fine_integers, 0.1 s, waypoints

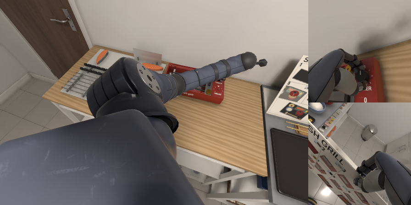R 415 -376 334, -15 14 -98, 73 -65 -21, 0, tips 15 39 124, 21 54 125, 4 50 126, -13 46 121, -27 50 109. L 594 484 83, -2 1 -100, -24 -97 -1, 24, tips 14 -25 124, 24 -64 125, 5 -64 125, -10 -43 56, -22 -41 51. Base. Head 73 56. Camera 70 66 646, 17 53 -83, 95 -30 0
41516,-37629,33425,-26924,-12027,1268,0,1502,3883,12427,2127,5373,12498,427,4995,12611,-1260,4592,12106,-2748,4964,10867,59368,48402,8308,-31079,3798,326,2396,1447,-2532,12415,2361,-6414,12499,549,-6442,12480,-1005,-4311,5589,-2177,-4147,5077,0,0,0,12655,9780

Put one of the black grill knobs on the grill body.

41629,-37512,33555,-26927,-12023,1315,1,1376,5404,11833,2023,4595,12206,422,4493,12307,-1192,4340,11973,-2747,4949,10861,59367,48385,7070,-31139,3802,475,1005,1619,-4616,11825,2292,-5662,12329,575,-5407,12113,-1012,-4273,5586,-2141,-4147,5076,-3,28,0,12545,9755
